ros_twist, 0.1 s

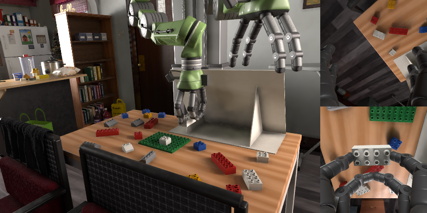R 332 209 138, 0 -1 -100, -100 -5 0, 56, tips 19 -39 146, 18 34 146, -18 5 139, -18 -5 139. L 412 421 312, 0 0 -100, -59 -80 0, 126, tips 18 74 147, 18 -74 147, -18 -74 147, -18 74 147. Base. Camera 926 552 358, -76 -60 -25, -61 79 -6

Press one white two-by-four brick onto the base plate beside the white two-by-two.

right_twist: {linear: {x: -0.009, y: -0.014, z: -0.011}, angular: {x: 0.00, y: 0.00, z: 0.00}}
right_gripper: {position: 0.042}
right_thumb: {thumb_x: 0.000, thumb_y: 0.000, thumb_z: 0.000}
right_index: {index_x: 0.000, index_y: 0.000, index_z: 0.000}
right_middle: {middle_x: 0.000, middle_y: 0.000, middle_z: 0.000}
right_ring: {ring_x: 0.000, ring_y: 0.000, ring_z: 0.000}
left_twist: {linear: {x: -0.003, y: 0.002, z: -0.017}, angular: {x: -0.01, y: 0.01, z: -0.04}}
left_gripper: {position: 0.126}
left_thumb: {thumb_x: 0.000, thumb_y: -0.025, thumb_z: 0.000}
left_index: {index_x: 0.000, index_y: 0.025, index_z: 0.000}
left_middle: {middle_x: 0.000, middle_y: 0.025, middle_z: 0.000}
left_ring: {ring_x: 0.000, ring_y: -0.025, ring_z: 0.000}
cmd_vel: {linear: {x: 0.000, y: 0.000}, angular: {z: 0.00}}
